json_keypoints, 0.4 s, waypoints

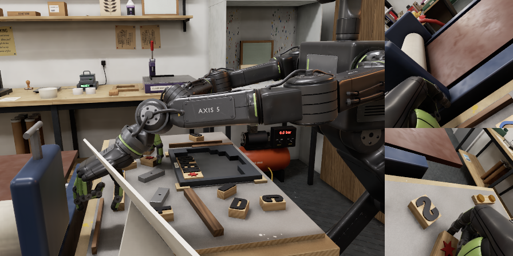R 617 -70 32, 0 0 -100, 73 -69 0, 34, tips 15 12 124, 15 79 125, 6 43 74, -10 40 66, -21 39 59. L 742 263 62, 12 -1 -99, -99 0 -12, 34, tips 15 -13 124, 15 -81 126, 6 -43 74, -10 -40 66, -21 -39 59. Base. Camera 657 906 386, -17 -95 -26, -98 18 -2
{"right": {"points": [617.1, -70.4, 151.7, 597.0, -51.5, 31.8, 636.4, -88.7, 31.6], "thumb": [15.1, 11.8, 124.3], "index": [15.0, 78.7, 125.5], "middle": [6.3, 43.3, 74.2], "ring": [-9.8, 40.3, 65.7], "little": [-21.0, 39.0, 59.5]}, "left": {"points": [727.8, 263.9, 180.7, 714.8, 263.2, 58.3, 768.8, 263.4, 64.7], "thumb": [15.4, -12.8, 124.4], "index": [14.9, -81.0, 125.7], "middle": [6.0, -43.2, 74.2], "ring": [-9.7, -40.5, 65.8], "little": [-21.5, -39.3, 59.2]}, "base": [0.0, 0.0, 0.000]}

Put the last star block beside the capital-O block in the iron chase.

{"right": {"points": [617.1, -70.3, 150.4, 604.0, -58.0, 30.5, 629.5, -82.0, 30.3], "thumb": [15.9, 27.9, 122.3], "index": [16.9, 61.3, 122.3], "middle": [6.3, 43.3, 71.2], "ring": [-9.8, 40.3, 62.7], "little": [-21.0, 38.9, 57.5]}, "left": {"points": [727.8, 263.9, 180.7, 714.7, 263.2, 58.3, 768.9, 263.4, 64.7], "thumb": [15.3, -13.2, 124.4], "index": [15.0, -81.0, 125.7], "middle": [6.0, -43.2, 74.3], "ring": [-9.7, -40.5, 65.9], "little": [-21.5, -39.3, 58.9]}, "base": [0.0, -0.1, 0.000]}
